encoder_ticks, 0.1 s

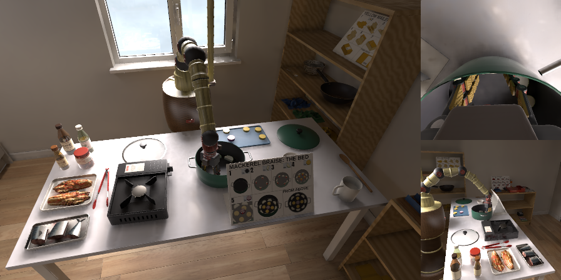R joints -4 49 26 64 0 41 49, 734 55 33, 1 0 -100, -70 -71 0, 64. Torso joints 241. Base. Camera 1608 -87 1022, -76 13 -63, 17 99 -1
1998,2600,2346,2777,2048,2509,2606,64,241,0,0,2048

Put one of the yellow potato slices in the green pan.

1998,2588,2346,2785,2048,2513,2606,64,241,0,0,2048
